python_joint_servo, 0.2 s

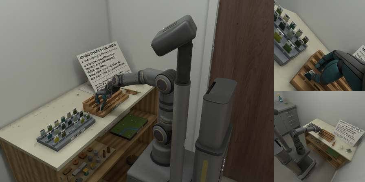R joints 16 -8 6 120 22 24 -29, 487 -40 880, 16 -1 -99, 99 2 16, 17, tips 13 25 104, 18 54 105, 4 54 105. Torso joints 348. Base. Camera -280 794 1535, 47 -75 -46, -86 -51 -3
arm.servo_j([0.286, -0.143, 0.096, 2.098, 0.392, 0.413, -0.505])
arm.gripper.move(0.017)
arm.move_thumb(0.013, 0.025, 0.104)
arm.move_index(0.018, 0.054, 0.105)
arm.move_middle(0.004, 0.054, 0.105)
torso.move(0.348)
base.move(0.000, 0.000, 0.000)

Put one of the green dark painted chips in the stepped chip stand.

arm.servo_j([0.311, -0.162, 0.191, 1.973, 0.229, 0.534, -0.280])
arm.move_thumb(0.013, 0.024, 0.104)
